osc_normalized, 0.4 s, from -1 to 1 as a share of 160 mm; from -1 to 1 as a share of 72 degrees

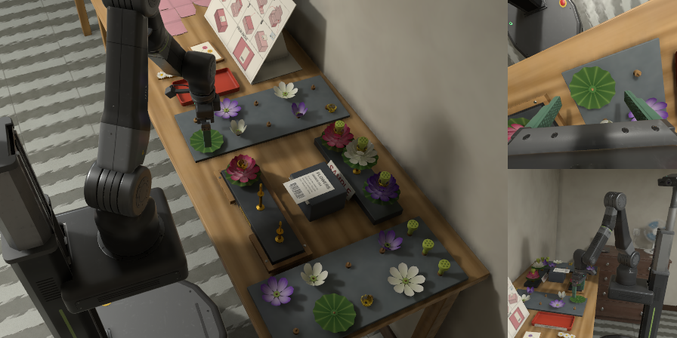R 339 280 873, 0 -1 -100, 21 98 -1, 110. Base. Camera 65 -868 2060, 23 61 -76, 94 -34 0

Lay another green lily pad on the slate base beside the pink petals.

[-0.003, 0.004, -0.051, 0.000, 0.000, 0.000, -1.00, 0.000, 0.000, 0.000]
